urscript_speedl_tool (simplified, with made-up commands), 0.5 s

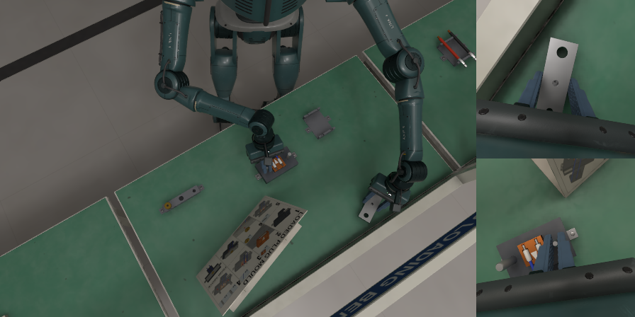R 106 1060 292, 15 90 -41, -94 0 -34, 8. L 462 1093 179, -19 94 -29, -84 0 55, 41. Base. Camera 1117, 1 96 29, 100 -1 0

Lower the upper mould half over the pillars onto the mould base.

right: speedl(in_tool([0.013, 0.000, -0.030, 0.00, 0.00, 0.00]), a=5)
right: rq_move(210)
left: speedl(in_tool([0.000, 0.000, 0.000, 0.00, 0.00, 0.00]), a=5)
left: rq_move(183)
set_base([0.000, 0.000, 0.000])
